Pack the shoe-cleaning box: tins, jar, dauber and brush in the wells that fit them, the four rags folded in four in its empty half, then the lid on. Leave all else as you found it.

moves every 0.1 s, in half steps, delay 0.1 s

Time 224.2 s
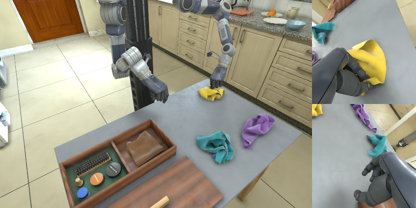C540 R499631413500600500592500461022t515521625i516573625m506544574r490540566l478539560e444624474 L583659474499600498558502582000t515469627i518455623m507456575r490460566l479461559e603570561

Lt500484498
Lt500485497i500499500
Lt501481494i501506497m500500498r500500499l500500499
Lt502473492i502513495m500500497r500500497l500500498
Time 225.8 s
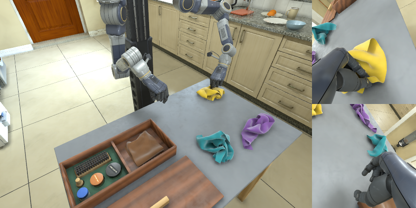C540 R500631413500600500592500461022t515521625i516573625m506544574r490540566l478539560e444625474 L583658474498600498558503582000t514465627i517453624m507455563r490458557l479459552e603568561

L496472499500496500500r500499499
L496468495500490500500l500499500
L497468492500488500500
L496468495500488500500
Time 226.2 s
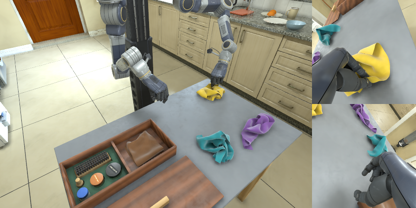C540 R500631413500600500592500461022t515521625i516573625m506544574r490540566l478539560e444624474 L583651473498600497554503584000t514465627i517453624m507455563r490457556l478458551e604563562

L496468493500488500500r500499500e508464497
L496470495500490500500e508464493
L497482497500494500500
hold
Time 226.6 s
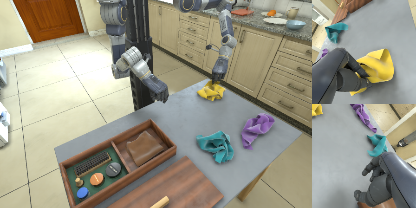C540 R500631413500600500592500461022t515521625i516573625m506544574r490540566l478539560e444624474 L583645472498600497547503588000t514465627i517453624m507455563r490457556l478458551e606556561

hold
hold
Le495514510
Le487534519
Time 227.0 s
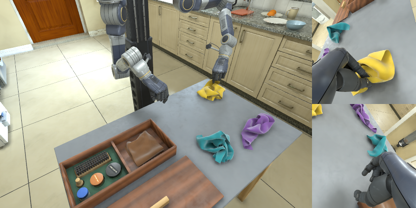C540 R500631413500600500592500461022t515521625i516573625m506544574r490540566l478539560e444624474 L583645471498600497546503589000t514465627i517453624m507455563r490457556l478458551e605558562

Le481548525
Le475556527
Le472558524
L498498501e469560521
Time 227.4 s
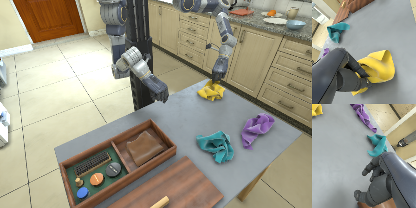C540 R500631413500600500592500461022t515521625i516573625m506544574r490540566l478539560e444624474 L583645471498600497546504589000t514465627i517453624m507455563r490457556l478458551e601566566

L492484496500498500500e479538513
L488464489498494501500e497502503
L486452484496492501500e508482499
L484450484496494501500
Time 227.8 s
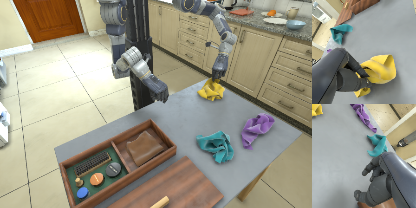C540 R500631413500600500592500461022t515521625i516573625m506544574r490540566l478539560e444624474 L581638469498600495543505590000t514465627i517452624m507455563r490457556l478458551e598572569

L484450484496494501500
L484450484496492501500
L482450485496492501500
L485450486496494501500
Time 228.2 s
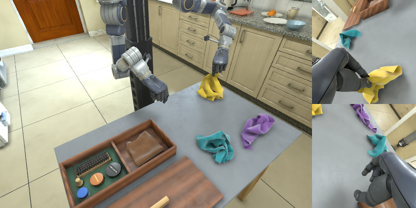C540 R500631413500600500592500461022t515521625i515573625m506544574r490540566l478539560e444624474 L578629466497600493538508592000t514465627i517452624m507455563r490457556l478458551e599569569

L485450486496494501500e511476490
L484452484496492501500e513474487
L482454483496494501500
L479458482496494501500
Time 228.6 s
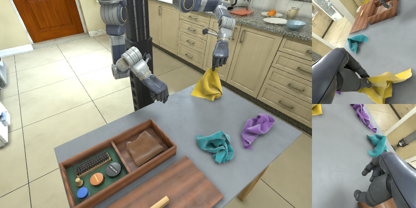C540 R500631413500600500592500461022t515521625i516573625m506544574r490540566l478539560e444624474 L575617462496599490533511594000t514465627i517452624m507455563r490457556l478458551e602563567

L479460482496494501500
L477460482494496502500
L477462482494496502500
L477462480494496502500
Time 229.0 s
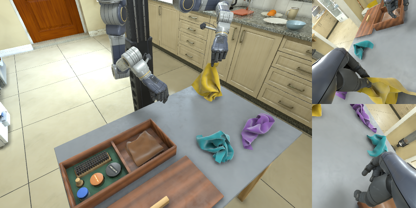C540 R500631413500600500592500461022t515521625i516573625m506544574r490540566l478539560e444624474 L570608457495599486529515594000t514465627i517452625m507455563r490457556l478458551e604561563

L477460480494496502500e513480475
L477460480494496502500
L477462482494496502500
L477462482494496500500
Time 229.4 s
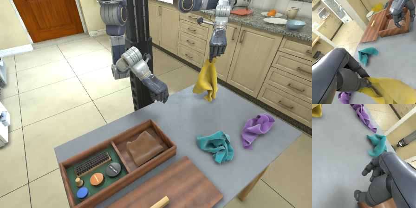C540 R500631413500600500592500461022t515521625i516573625m506544574r490540566l478539560e444625474 L566600453495598482526518595000t514464627i517452625m507455563r490457556l478458551e606558559

L477462480496496499500
L477462480496494501500
L479462482494494502500
L477462482494496502500
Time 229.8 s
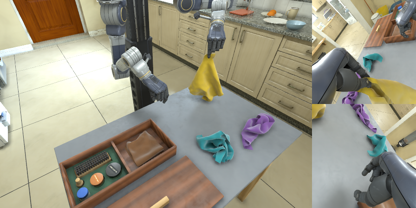C540 R500631413500600500592500461022t515521625i516573625m506544574r490540566l478539560e444625474 L561592448495598479523522595000t513464627i517452625m507455563r490457556l478458551e609555552

L475464481494496502500
L475468481494496500500
L475472481494496500500e508478468
L475472481494496502500e507478464
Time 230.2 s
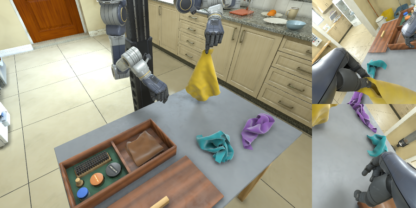C540 R500631413500600500592500461022t515521625i516573625m506544574r490540566l478539560e444625474 L556584443495596474519527594000t513464627i517452625m507455563r490457556l478458551e611550544

L473472482494496502500e504488461
L475472483494496500500
L475474483494496500500
L473472482494494502500
